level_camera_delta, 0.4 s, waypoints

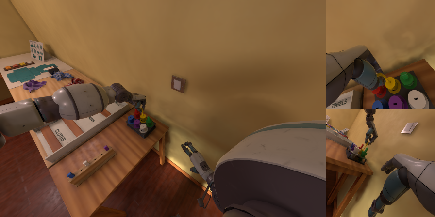R 151 669 261, -21 82 54, -30 -58 76, 119, tips 21 -14 152, 30 130 154, 6 130 154. L -160 568 572, 1 100 2, -49 2 -87, 0, tips 22 -44 153, 24 -71 154, 9 -56 79. Camera 742, 0 70 71, 100 0 0

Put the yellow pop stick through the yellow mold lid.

R500500500t500500500i500500500m500500500 L500528499t502487496i502513495m500501501
